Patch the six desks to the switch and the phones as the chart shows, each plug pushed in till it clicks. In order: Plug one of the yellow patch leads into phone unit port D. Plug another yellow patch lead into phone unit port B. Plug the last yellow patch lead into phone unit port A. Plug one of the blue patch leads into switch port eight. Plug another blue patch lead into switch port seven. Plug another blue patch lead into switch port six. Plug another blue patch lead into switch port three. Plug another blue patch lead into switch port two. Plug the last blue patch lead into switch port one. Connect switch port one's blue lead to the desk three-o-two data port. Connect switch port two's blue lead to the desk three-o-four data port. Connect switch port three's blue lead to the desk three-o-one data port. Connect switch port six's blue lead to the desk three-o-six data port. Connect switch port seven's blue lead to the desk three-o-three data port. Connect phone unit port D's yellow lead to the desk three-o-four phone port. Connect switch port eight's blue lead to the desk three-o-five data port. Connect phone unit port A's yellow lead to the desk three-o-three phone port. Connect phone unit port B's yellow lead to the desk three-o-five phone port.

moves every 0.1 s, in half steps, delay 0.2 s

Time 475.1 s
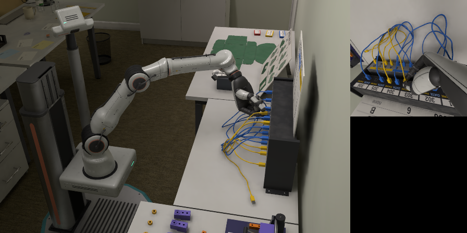C533 R588738617561504421503600508000t522554676i523581678m510564589r485561579l469560572e453706640

R508498495
R509500496
R509500496
hold
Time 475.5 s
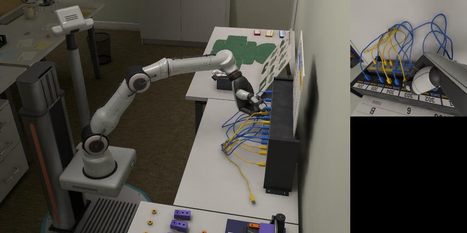C533 R588738617560505420503600508000t523554676i523581678m510564589r485561579l469560572e454707640

hold
R502498497
R497498498
R496496495
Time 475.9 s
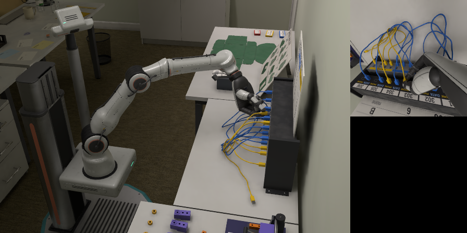C533 R588738617560505420503600508000t523554676i523581678m510564589r485561579l469560572e454707640

hold
R500494496
R503496495
R506496494
